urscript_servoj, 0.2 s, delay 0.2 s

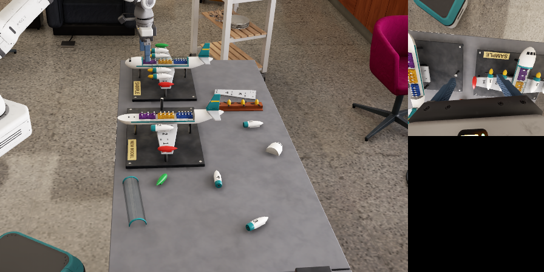R joints 22 49 70 0 61 27, 681 -251 228, 0 0 -100, 76 65 0, 96. Torso joints 592. Base. Camera -930 -1191 1073, 77 32 -55, 41 -91 5
servoj([0.3845, 0.8578, 1.2146, -0.0012, 1.0697, 0.4792])
rq_move(33)
set_torso([0.592])
set_base([0.000, 0.000, 0.0000])

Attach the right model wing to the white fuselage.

set_base([0.088, 0.000, -0.0910])
